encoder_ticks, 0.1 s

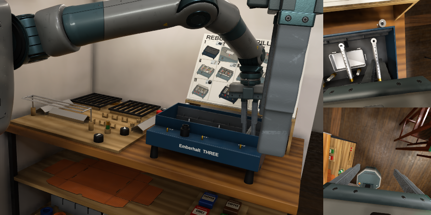R joints 117 19 -98 73 -66 98 -126, 668 -95 361, 0 0 -100, 0 -100 0, 128. L joints 110 9 124 73 65 62 11, 649 607 111, 12 -2 -99, 98 -13 12, 17. Torso joints 667. Base. Camera 644 -469 468, -26 92 -27, 95 29 8
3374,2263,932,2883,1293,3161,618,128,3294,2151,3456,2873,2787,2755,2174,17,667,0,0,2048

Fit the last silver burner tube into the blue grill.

3374,2263,932,2883,1293,3161,618,128,3289,2153,3459,2873,2790,2751,2171,0,667,0,0,2048
